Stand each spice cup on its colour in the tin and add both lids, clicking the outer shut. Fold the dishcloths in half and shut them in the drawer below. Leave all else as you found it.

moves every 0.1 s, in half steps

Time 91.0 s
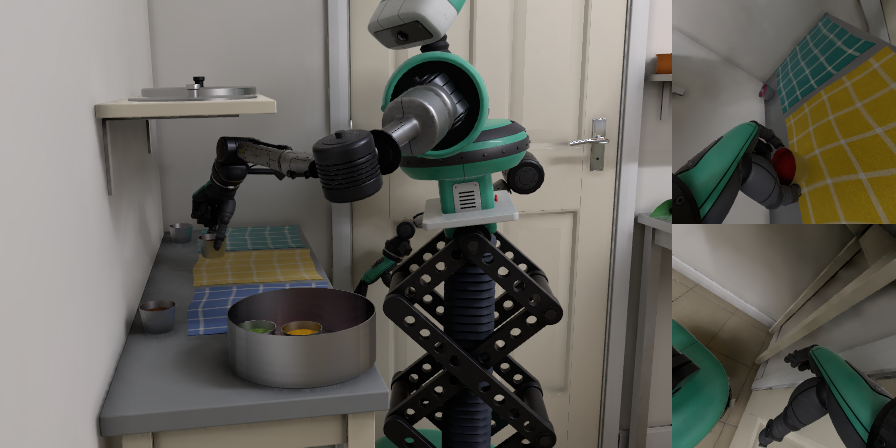C512 R526652696517598501402517498096t515488623i521606624m504606625r487607622l472604602e616562690 L435581601478597492539501408033t515487624i515423626m506455563r490458556l478458551e505533514

L520500408501488498500
L520498408500486500500
L521498409498486499500
L520498411498488499500
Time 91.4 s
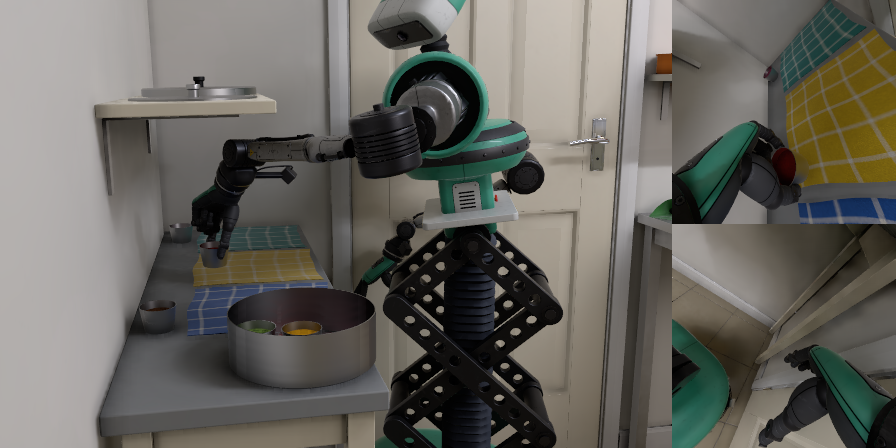C512 R526652696517598501402517498096t515488623i521606624m504606625r487607622l472604602e616562690 L440581580480597489549500413033t515487624i515423626m506455563r490458556l478458551e519523505

L521498413500488500500
L524498417500486500500
L527498419500484500500
L530498423500478500500
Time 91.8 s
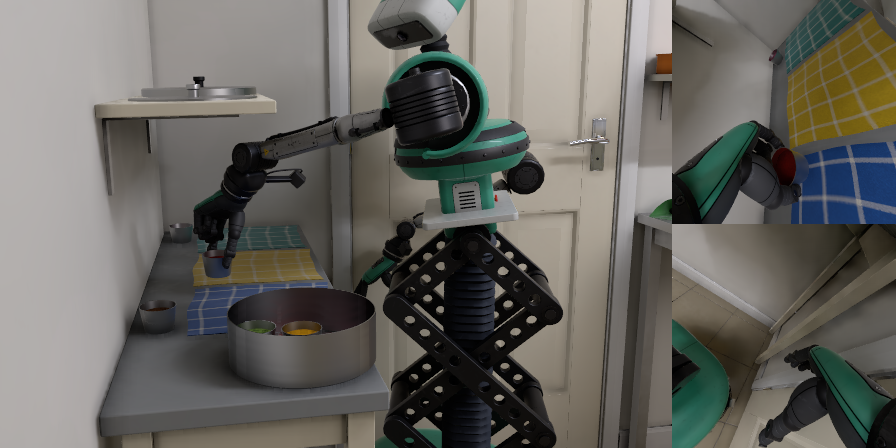C512 R526653696517598501402517498096t515488623i521606624m504606625r487607622l472604602e616562690 L444580562481597487558501418033t515487624i515423626m506455563r490458556l478458551e532510501

L532496426500472500500e557452500
L534492427499466497500e561456502
L537490429498464499500
L538490432500464500500
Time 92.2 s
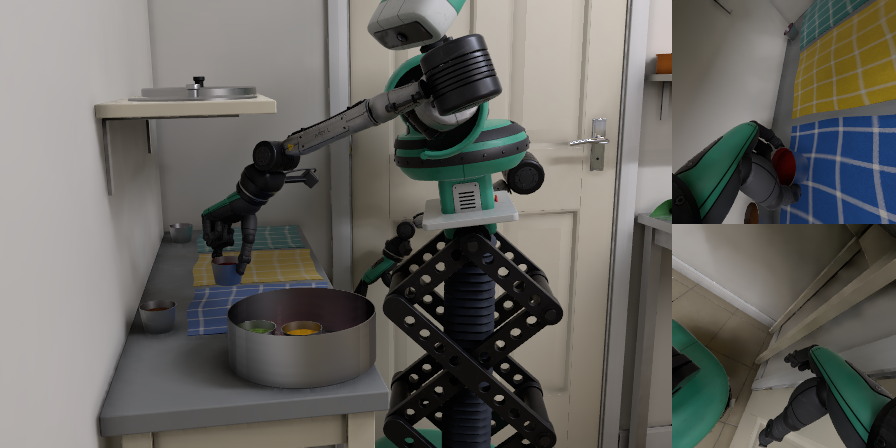C512 R526653696517598501402517498096t515488623i521606624m504606625r487607622l472604602e616562690 L451579546485597483575500434033t515487624i515423626m506455563r490458556l478458551e545500501

L536490435500466500500
L532486440500466500500
L528482447498466499500
L525474452498466499500
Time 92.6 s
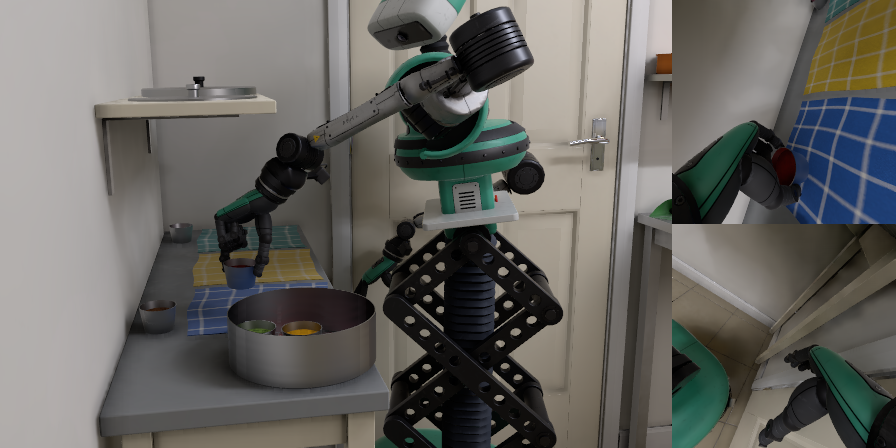C512 R526652696517598501402517498096t515488623i521606624m504606625r487607622l472604602e616562690 L459577533489597480589501454033t515487624i515423626m506455563r490458556l478458551e555492504

L520468456500466500500
L519462458500466500500
L519462458500464500500
L519470458498464499500
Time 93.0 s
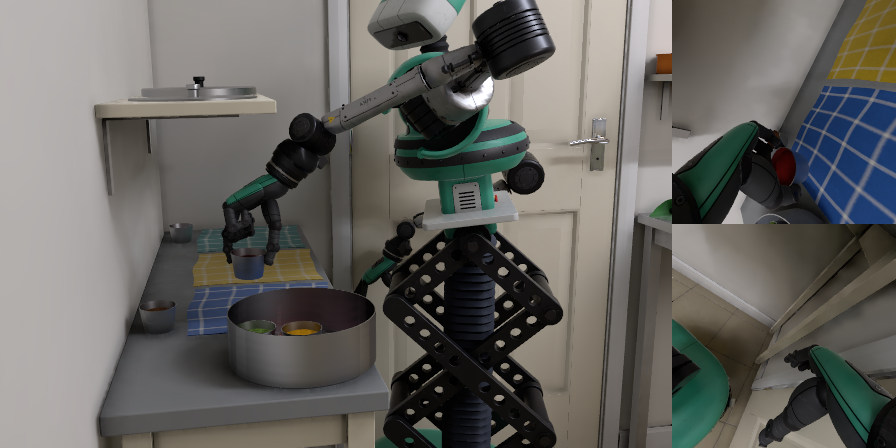C512 R526652696517598501402517498096t515488623i521606624m504606625r487607622l472604602e616562690 L462570525494597478597501475033t515487624i515423626m506455563r490458556l478458551e563488508

L523478455498466499500
L527486448500466500500e530496512
L531494444500466500500e530498512
L531496444500466500500
